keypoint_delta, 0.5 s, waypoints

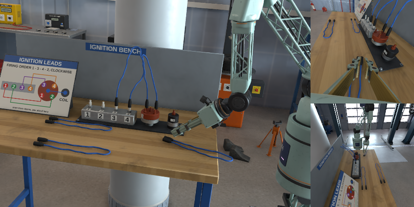R 150 633 1398, -68 64 35, 47 0 88, 14. Base. Camera 692, 2 34 94, 100 -7 0

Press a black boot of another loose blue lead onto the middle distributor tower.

R506529498499500499499500499 B500500500
